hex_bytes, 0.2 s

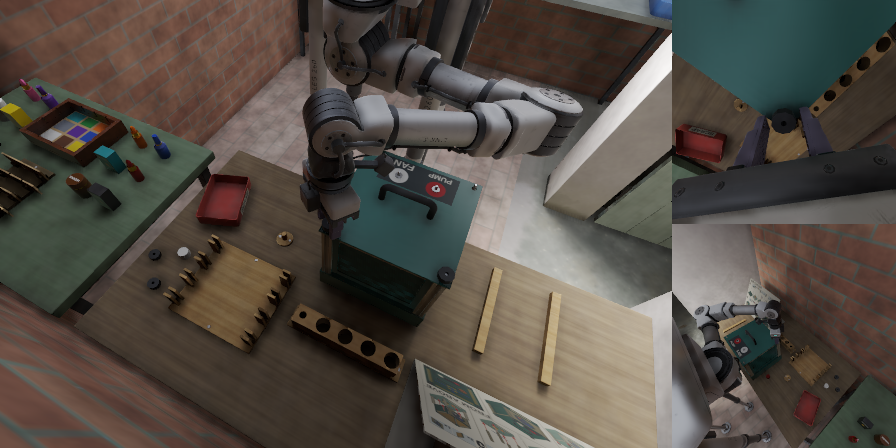R 3 496 325, 0 100 0, 45 0 -89, 38. Base. Camera 748, 3 84 54, 100 -3 0

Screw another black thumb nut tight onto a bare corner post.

80A7FA80F800800800A7C800800800
